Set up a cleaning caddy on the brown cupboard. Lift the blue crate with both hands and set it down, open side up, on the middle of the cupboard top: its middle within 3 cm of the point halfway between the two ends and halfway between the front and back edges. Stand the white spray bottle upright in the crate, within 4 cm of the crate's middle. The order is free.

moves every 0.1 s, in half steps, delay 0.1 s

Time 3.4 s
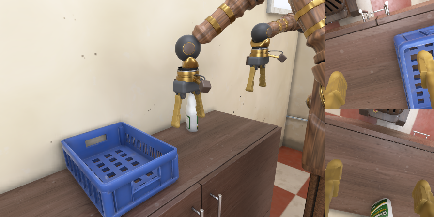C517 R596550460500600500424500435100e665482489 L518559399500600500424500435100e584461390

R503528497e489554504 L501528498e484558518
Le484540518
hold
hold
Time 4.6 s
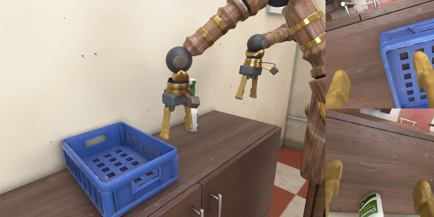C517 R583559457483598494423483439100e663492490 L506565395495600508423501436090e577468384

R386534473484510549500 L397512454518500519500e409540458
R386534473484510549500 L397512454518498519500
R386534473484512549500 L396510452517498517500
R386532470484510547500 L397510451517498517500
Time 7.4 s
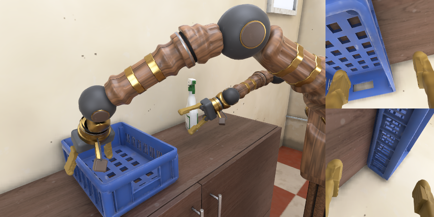C517 R518577443411543482464412470100e635537484 L447572370465584541424500435090e539495345

R507502495502500501500 L495518509502500501465
L487538518
L481552526
L478560529500498500500
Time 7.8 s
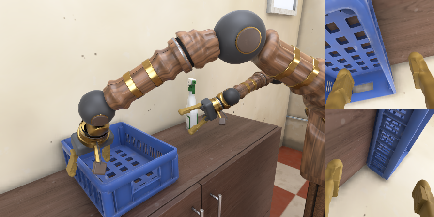C517 R518577443411542482464412470100e635537484 L446576372465584542424500435071e538497345

L479558527
L485544521
L491530513
L498514506
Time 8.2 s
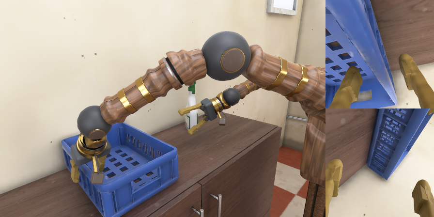C517 R518577443411542482464412469100e635538484 L442585376465584541424500435055e533506349

hold
hold
L505496497502500501460
L505496497500500500460
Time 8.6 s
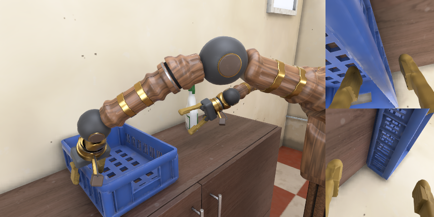C517 R518577443411542482465412469100e635538484 L441586377465584541424500435055e532508350

L505496497500500500460
L505496497500500500462
hold
hold
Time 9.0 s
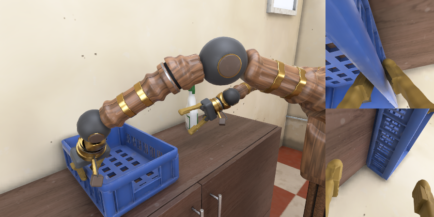C517 R518577443411542482465412469100e635538484 L441586377465584542424501435009e532508350

L507496498
L513496500
L523496504
L542496513
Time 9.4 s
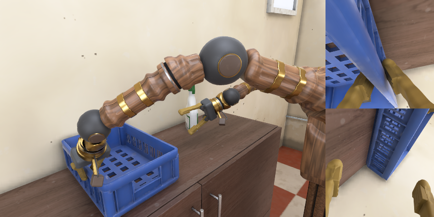C517 R518577443411542482464412469100e635538484 L442586377465584542425501434009e532507349

L558498518499502502500
L574498524
L581498525
L584498525
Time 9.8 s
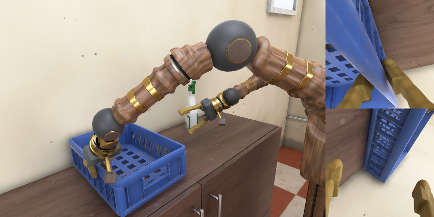C517 R518577443411542482465412469100e635538484 L449586380464583542425501434009e535501348

L586496526
L584496525
L580496524e516474524
L564496518e509484526
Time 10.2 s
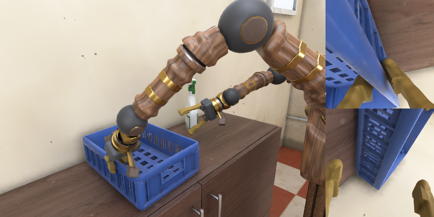C517 R518577443411542482464412469100e635538484 L462587385464584541425500434010e541492346

L548496512e504492530
L530496505e495500530
L517496502
hold
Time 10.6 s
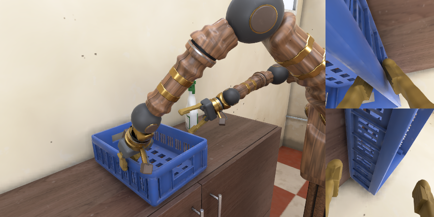C517 R518577443411542482464412469100e635538484 L469587387464584541425501434010e544488345

hold
hold
hold
hold
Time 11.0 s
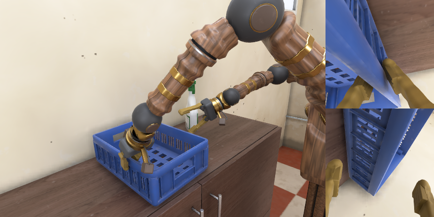C517 R518577443411542482464412469100e635538484 L469587387465584541425501434010e544488345

hold
L502494494
hold
hold
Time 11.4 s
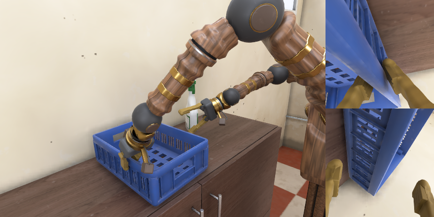C517 R518577443411542482464412469100e635538484 L469587387465584542425501434010e544488345

R495506496498498499500
R487512494500496497500
R487512494e483510477
Re489530485
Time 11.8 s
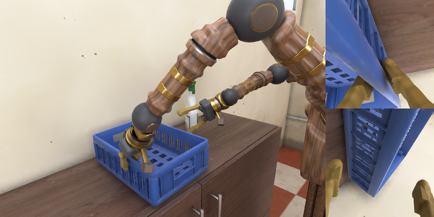C517 R517578443411542481464412469100e634537483 L469586387465584541425501434010e544488345

R502504494e501554496
Re501564496
R505504494500498500483e499568492
R484516494500496500500e487542473
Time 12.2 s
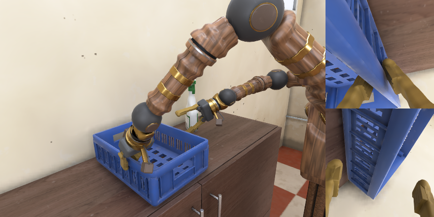C517 R515579443412543481464412469100e634543482 L469586387465584541425501434010e544488345

R460524494500492500500e465516446
R443528493500492500500e450506423
R437524493502492501500e451512407
R454514492500496503500e458520417
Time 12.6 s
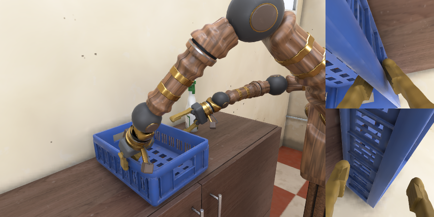C517 R508583443413543477465412468083e631549477 L469586387465584541425501434010e544488345

R475508492e473522437
hold
hold
hold
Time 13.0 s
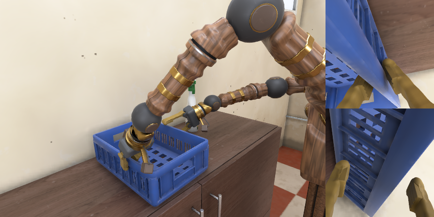C517 R501585443413542475466412467083e625549467 L469587387465584541425501434010e544488345

R517494493502500501460
R516494490500500500460
R518494492500500500460
R518494492500502500460
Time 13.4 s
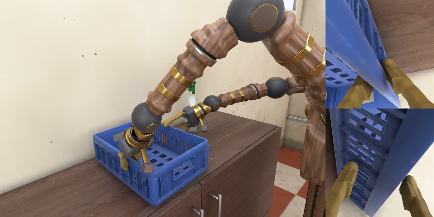C517 R501585443413542475466412467042e625549466 L469586387465584541425501434010e545488345

R517494493500502500460
R517496493500502500490
R517496493499502502490
R517488493497502503490 L503490497
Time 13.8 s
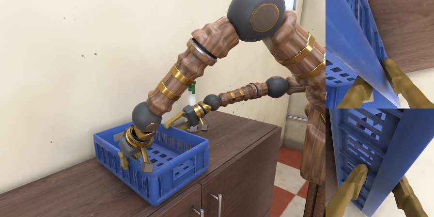C517 R501584443413543476466413466037e625549466 L469586387465584542424501434009e545488345

R517476496496502502490 L503474497
R518450497 L504448501
R520420501495504503490 L507424504499504502500
R525394508495506506490 L512404510
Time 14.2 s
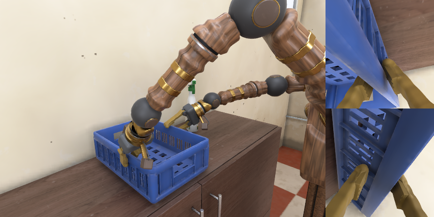C517 R502580443414545476464413465033e625545468 L469581388465584542424501435009e547484347

R528384514495506506490 L514398515
R525396514495506506490 L514410515499504502500
R521416510 L511430509
R517442504 L507456504
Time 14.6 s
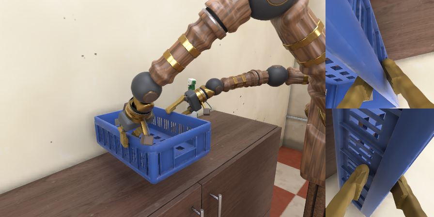C517 R504567445414545477464414465033e627537472 L470568390465584542424501436009e553478350

hold
hold
hold
hold
